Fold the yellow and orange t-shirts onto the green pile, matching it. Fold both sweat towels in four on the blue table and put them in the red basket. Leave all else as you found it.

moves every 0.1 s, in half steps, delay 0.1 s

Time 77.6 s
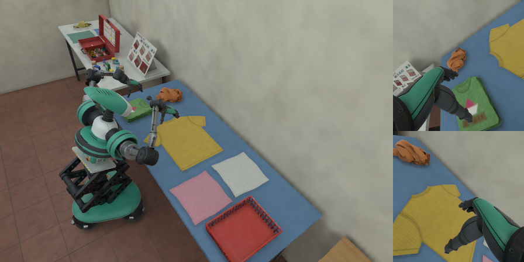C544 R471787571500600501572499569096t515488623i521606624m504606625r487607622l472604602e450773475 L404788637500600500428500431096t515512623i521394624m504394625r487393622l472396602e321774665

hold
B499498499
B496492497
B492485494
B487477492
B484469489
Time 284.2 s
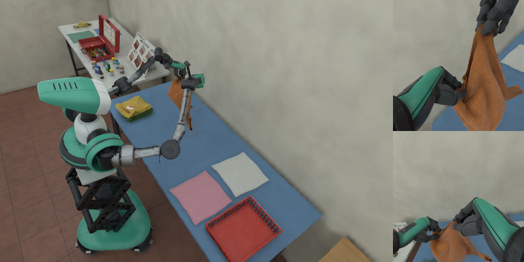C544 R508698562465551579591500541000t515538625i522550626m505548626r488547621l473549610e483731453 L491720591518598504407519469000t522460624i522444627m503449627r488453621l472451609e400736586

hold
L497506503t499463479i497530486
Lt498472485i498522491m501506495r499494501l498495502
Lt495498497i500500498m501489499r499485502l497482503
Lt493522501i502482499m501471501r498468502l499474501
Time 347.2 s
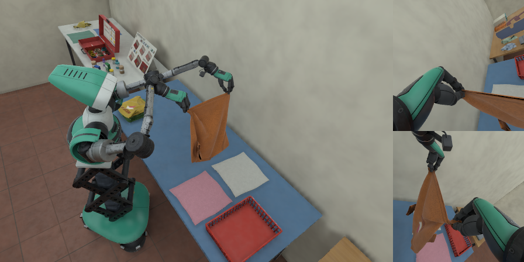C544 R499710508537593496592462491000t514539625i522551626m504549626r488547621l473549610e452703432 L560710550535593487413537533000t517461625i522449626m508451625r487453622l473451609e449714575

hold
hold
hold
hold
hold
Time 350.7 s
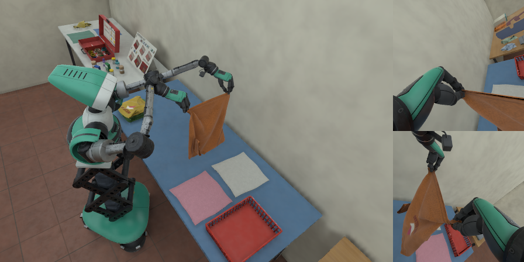C544 R499710508537593495592462491000t514539625i522551626m504549626r488547621l473549610e452703432 L560710550535593487413538533000t517461625i522449626m508451625r487453622l473451609e449714575

hold
hold
hold
hold
hold
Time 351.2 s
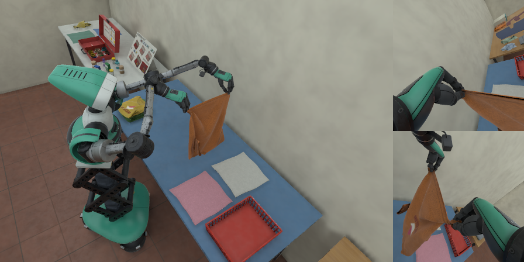C544 R499710508537593495592462491000t514539625i522551626m504549626r488547621l473549610e452703432 L560710550535593487413538533000t517461625i522449626m508451625r487453622l473451609e449714575

hold
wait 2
R504508507 L505508505501498498500
R509518513501498498500 L509518513
R510526517 L512526518499498498500
R509528519499498496500 L511528520499498498500
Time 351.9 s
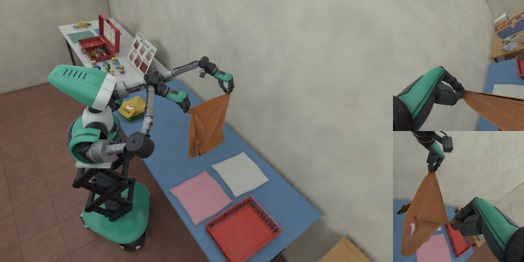C544 R501713510538592496592461491000t514539625i522550626m504549626r488547621l473549610e453704433 L561713551536592487413539532000t517461625i522449626m508451625r487453622l473451609e449716576

R508528519499498496500 L509528519499496496500
R506526518 L506526516
R506526518501498498500 L506526518499496498500
R506528518501496496500 L506528516499498498500
R504530518 L505530520499498498500
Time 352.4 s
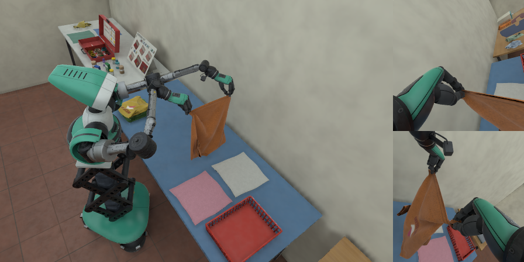C544 R503720515541591496591459493000t514539625i522550626m504549626r488547621l473549610e455707435 L563719556539591488413541529000t517461625i522449626m508451625r487453622l473451609e449722582

R501532519 L503532519499498498500
R500532523500498500500 L502532523
R497532526499496502500e507510514 L500534525500500500500
R497534526e505506514 L497534526
R495536526499498502500 L495536526499500502500
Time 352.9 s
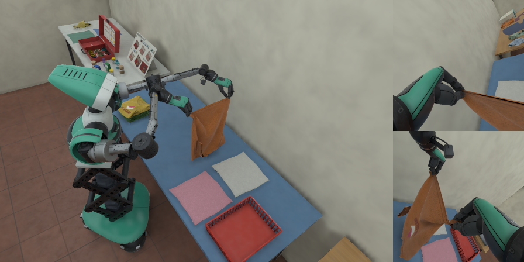C544 R503729521541591497591459495000t514539625i522550626m504549626r488547621l473549610e457710439 L564729562540591488414542528000t517461625i522449626m508451625r487453622l473451609e448729588

R491536525500496500500 L493538527
R488538524502496501500 L489536524
R482538520501496502500 L484538523501502502500
R477538517 L477538517501504502500
R472536511499498502500 L472536513501504502500
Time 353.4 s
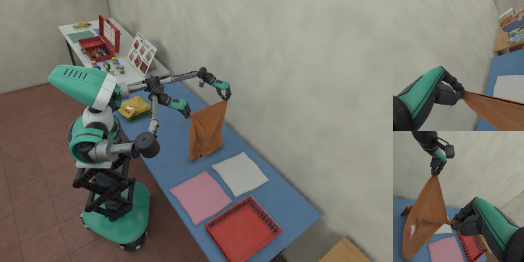C544 R501738526540592499592460497000t514539625i522550626m504549626r488547621l473549610e459714443 L561738567539591488413541529000t517461625i522449626m508451625r487453622l473451609e445736595

R467538508499498502500 L468538510501504502500e477524539
R463538507499498504500 L465538507501506502500
R460536504499498504500 L461538506501506504500
R459536506e503508503 L461536506499506504500
R461536506501498502500e503508505 L461536506499506502500
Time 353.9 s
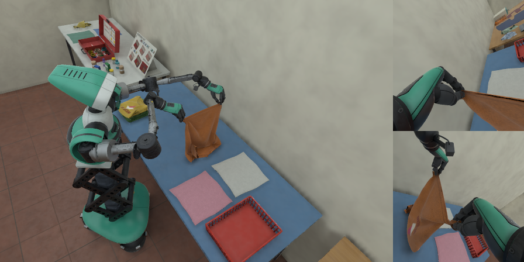C544 R492748528539592499592461499000t514539625i522550626m504549626r488547621l473549610e460717444 L553748569536592487414538533000t517461625i522449626m508451625r487453622l473451609e438743605

R461534508499496504500e504512507 L461536508499504502500
R461532508e503508511 L462534511501504502500
R461532508499498504500e500496516 L462532511501506504500
R461532508e497486518 L461532508
R460530510501498502500e497488518 L461530508501504502500
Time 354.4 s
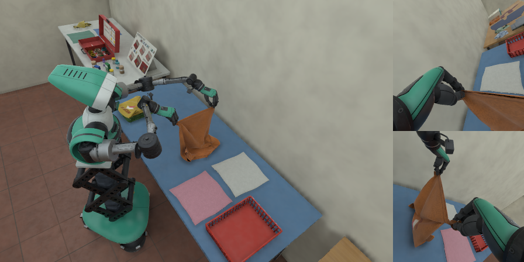C544 R482757531536593500593464501000t514539625i522550626m504549626r488547621l473549610e460717447 L543756572534593486414537536000t517461625i522449626m508451625r487453622l473451609e429748613

R460530510499498502500e501502521 L462532511501504502500
R464526511499498504500e506522522 L465528514501506502500
R467524514499498504500e506526522 L467524516499506502500e481506516
R469526515 L469524517499504504500e470504519
R471522517499498502500 L470522519499504502500
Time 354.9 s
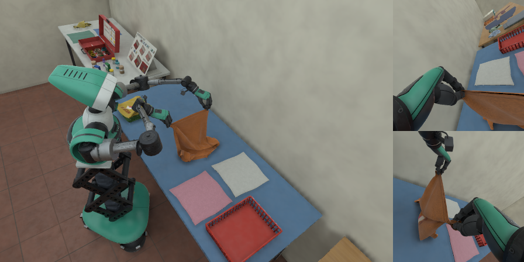C544 R472764534535594501594465502000t514539625i522550626m504549626r488547621l473549610e461721453 L533764575532594485415535540000t517461625i522449626m508451625r487453622l473451609e421751619

R472522520499498502500 L474524520
R475520522 L477520523
R477520523 L479518523
R480518522 L479516523
R480516522 L480516522
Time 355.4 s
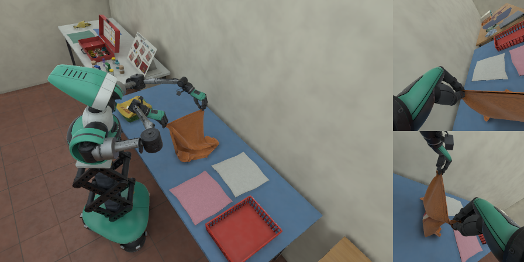C544 R466770540534594501594466503000t514539625i522550626m504549626r488547621l473549610e460724461 L527770581531594485416535541000t517461625i522449626m508451625r487453622l473451609e413751623

R478514521 L481516524
R477514523 L482514522
R479514523 L481514524
R483514525 L483514525
R484512523e493500527 L485512525
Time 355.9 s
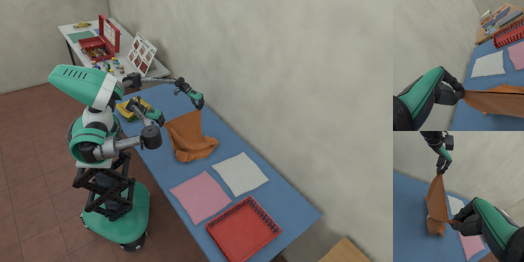C544 R461774546534594501594466503000t514539625i522550626m504549626r488547621l473549610e459727469 L522774587531594485416535541000t517461625i522449626m508451625r487453622l473451609e407751626

R488508513 L490506516
hold
hold
R501498498
hold
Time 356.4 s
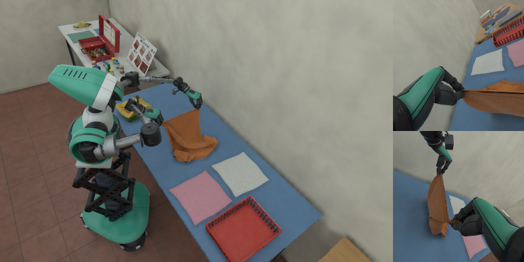C544 R460775548534594501594466503000t514539625i522550626m504549626r488547621l473549610e458726471 L521775589531594485416535541000t517461625i522449626m508451625r487453622l473451609e405751627

hold
hold
hold
hold
hold
hold
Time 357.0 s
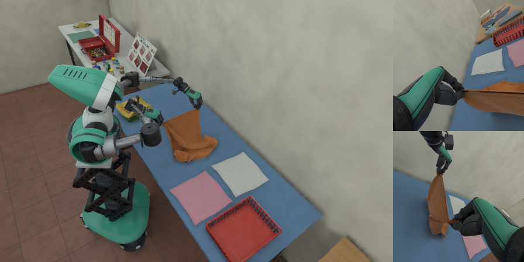C544 R460775548534594501594466503000t514539625i522550626m504549626r488547621l473549610e458726471 L521775589531594485416535541000t517461625i522449626m508451625r487453622l473451609e405751627

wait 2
R501500498 L501500498 B500501500
R501500496 L503500497 B499501500
R503500495 L503500495 B498502500
R504498493 L503498495 B498503500
R503498490 L504498493 B498504500
R504500491 L508500494 B497505500
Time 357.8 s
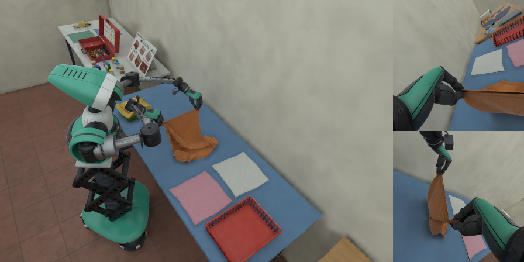C544 R460775547534594501594466503000t514539625i522550626m504549626r488547621l473549610e458726471 L521775588531594485416535541000t517461625i522449626m508451625r487453622l473451609e406751627

R509500490 L509500490 B496506500
R509500490 L509498488 B496506500
R507498487 L509498488 B495506500
R508498484 L510498484 B495508500
R511498482 L510498484 B495509500
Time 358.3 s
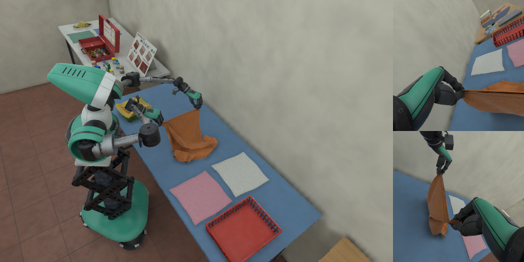C544 R460775547534594501594466503000t514539625i522550626m504549626r488547621l473549610e456726470 L521775588531594485416535541000t517461625i522449626m508451625r487453622l473451609e406752629

R512500485 L512500485 B494509500
R515500483 L516502486 B493509500
R513498481 L515498481 B493510499
R514498479 L514496479 B493511499
R516500477 L516500477 B493512500
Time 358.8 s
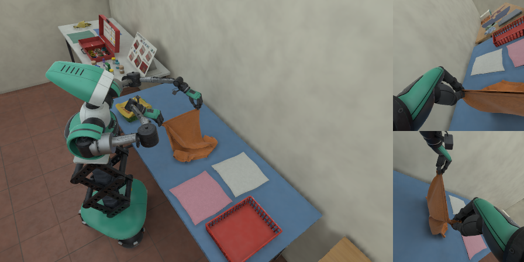C544 R460775547534594501594466503000t514539625i522550626m504549626r488547621l473549610e454726469 L521775588531594485416535541000t517461625i522449626m508451625r487453622l473451609e407753631

R516500477 L518500478 B492512500
R516500477 L518500478 B492512500
R517498475 L517498475 B491513500
R517498474e500490469 L517496475 B492514500
R519500474 L519500474 B491514500
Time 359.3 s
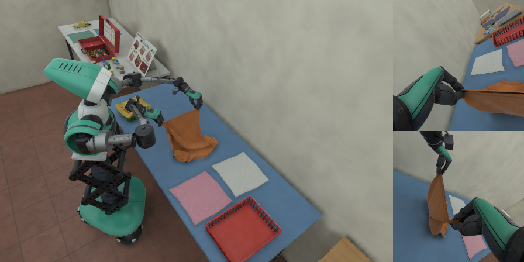C544 R460775547534594501594466503000t514539625i522550626m504549626r488547621l473549610e450725467 L521775589531594485416535541000t517461625i522449626m508451625r487453622l473451609e408755634

R519500474 L521500475 B491514500
R520500472 L521502475 B490514500
R520498472 L522496473 B490514499
R520498472 L522498473 B490515500
R520500470 L520498470 B490515500
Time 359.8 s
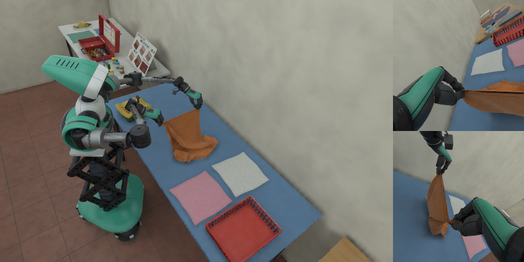C544 R460775547534594501594466503000t514539625i522550626m504549626r488547621l473549610e444724465 L521775588531594485416535541000t517461625i522449626m508451625r487453622l473451609e409755635

R520500470 L522498473 B490516500
R522500473 L522500473 B490515499
R522498471 L522500471 B490516499
R520500470 L522500471e526492480 B490515500
R521500468e491494463 L523498469e526492478 B490516500
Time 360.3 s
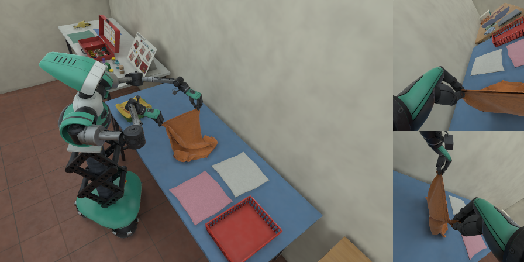C544 R460775547534594501594466503000t514539625i522550626m504549626r488547621l473549610e437725464 L521775588531594485416534542000t517461625i522449626m508451625r487453622l473451609e410755637

R520500472e491490464 L521498475 B490515500
R522496471 L522498471 B490516500
R520498472 L522500473 B490515500
R520500472 L522498473 B490515500
R520500472 L522498473 B490514500
